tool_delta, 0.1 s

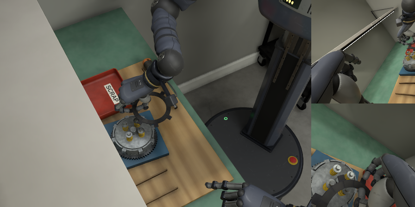R -72 978 650, -6 100 5, -98 -5 -21, 9, tips 18 29 107, 18 63 108, 6 44 65, -10 41 58, -22 41 53. L 162 851 322, -56 79 26, 71 62 -33, 71, tips 15 12 123, 15 -106 124, 7 -43 74, -10 -40 66, -21 -39 60. Base. Camera 1117, 0 82 57, 100 0 0

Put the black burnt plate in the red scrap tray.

R463524506501501512491t501503498i501495498m500500501r500500500l500500500 L500500500500500500499t500500500i500500500m500500500r500500500l500500500 B500500500
